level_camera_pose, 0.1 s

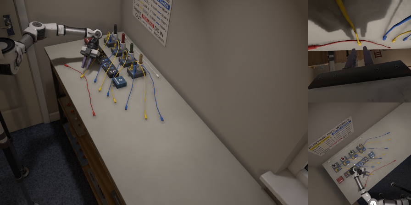R -322 1147 1473, -24 65 -73, 95 0 -31, 21. Base. Camera 2047, 7 69 72, 99 -10 0
R420787618476565427595500469021 B500500500

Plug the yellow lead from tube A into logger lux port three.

R420787618476565428595500469021
